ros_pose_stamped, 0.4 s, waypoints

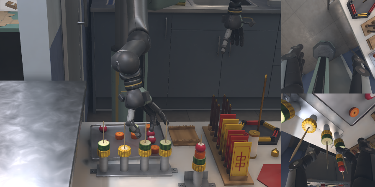R 495 -753 159, 36 -6 -93, 17 99 0, 43, tips 0 -32 144, 23 84 143, 0 29 146, -23 84 142. L 481 -62 280, 0 0 -100, 0 -100 0, 126, tips 0 76 145, 23 -74 147, 0 -74 147, -23 -74 147. Base. Camera 1195 -1807 855, -52 75 -41, 82 57 2
right_pose: {position: {x: 0.4946, y: -0.7530, z: 0.1590}, orientation: {x: 0.082, y: 0.979, z: -0.016, w: 0.185}}
right_gripper: {position: 0.0430}
right_thumb: {thumb_x: 0.0000, thumb_y: -0.0315, thumb_z: 0.1445}
right_index: {index_x: 0.0230, index_y: 0.0840, index_z: 0.1426}
right_middle: {middle_x: 0.0000, middle_y: 0.0292, middle_z: 0.1462}
right_ring: {ring_x: -0.0230, ring_y: 0.0838, ring_z: 0.1421}
left_pose: {position: {x: 0.4812, y: -0.0617, z: 0.2799}, orientation: {x: -1.000, y: 0.000, z: 0.001, w: 0.000}}
left_gripper: {position: 0.1261}
left_thumb: {thumb_x: 0.0000, thumb_y: 0.0757, thumb_z: 0.1449}
left_index: {index_x: 0.0230, index_y: -0.0741, index_z: 0.1465}
left_middle: {middle_x: 0.0000, middle_y: -0.0741, middle_z: 0.1465}
left_ring: {ring_x: -0.0230, ring_y: -0.0741, ring_z: 0.1465}
base: {forward: 0.0000, left: 0.0000, turn_left: 0.000}

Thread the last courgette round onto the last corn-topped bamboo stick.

right_pose: {position: {x: 0.4472, y: -0.7021, z: 0.1712}, orientation: {x: 0.082, y: 0.979, z: -0.015, w: 0.184}}
right_gripper: {position: 0.0453}
right_thumb: {thumb_x: 0.0000, thumb_y: -0.0325, thumb_z: 0.1444}
right_index: {index_x: 0.0230, index_y: 0.1016, index_z: 0.1299}
right_middle: {middle_x: 0.0000, middle_y: 0.0297, middle_z: 0.1462}
right_ring: {ring_x: -0.0230, ring_y: 0.0992, ring_z: 0.1316}
left_pose: {position: {x: 0.4813, y: -0.0613, z: 0.2801}, orientation: {x: -1.000, y: 0.000, z: 0.001, w: 0.000}}
base: {forward: 0.0000, left: -0.0001, turn_left: 0.000}
